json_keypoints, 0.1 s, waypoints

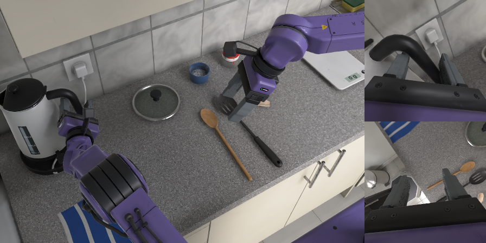R 474 -26 320, 18 40 -90, 91 -42 0, 66. L 788 270 184, 96 -27 -8, -26 -75 -60, 59. Camera 31 367 992, 53 -31 -79, -50 -87 0
{"right": {"points": [452.2, -74.5, 428.1, 434.6, -8.5, 320.4, 512.9, -44.5, 320.1]}, "left": {"points": [672.5, 302.5, 193.9, 777.2, 240.4, 160.2, 798.0, 300.1, 207.7]}}

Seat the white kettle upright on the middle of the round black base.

{"right": {"points": [449.1, -75.7, 428.6, 431.9, -9.5, 321.0, 510.3, -45.4, 320.9]}, "left": {"points": [671.4, 297.7, 177.8, 778.4, 241.1, 144.4, 796.2, 295.6, 191.7]}}
